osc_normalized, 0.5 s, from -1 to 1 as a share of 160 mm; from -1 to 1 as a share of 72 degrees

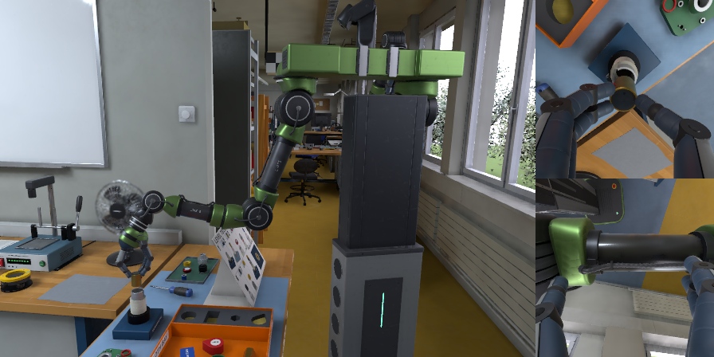R 250 -247 1623, -1 0 -100, 100 0 -1, 126, tips 0 -75 145, 12 74 147, -12 74 147. L 70 749 1039, -1 0 -100, -46 89 1, 22, tips 0 20 145, 12 -19 146, -12 -19 146. Base. Camera -1091 526 1558, 97 -18 -18, -18 -98 1

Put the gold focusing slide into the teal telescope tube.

[-0.071, 0.015, 0.013, -0.001, -0.004, 0.000, -1.00, 0.000, 0.000, 0.000, 0.000, 0.000, 0.000, 0.000, 0.000, 0.000, -0.046, 0.010, -0.004, 0.000, -0.004, 0.000, 0.88, 0.000, 0.000, 0.000, 0.000, 0.000, 0.000, 0.000, 0.000, 0.000, 0.027, -0.008, 0.000]
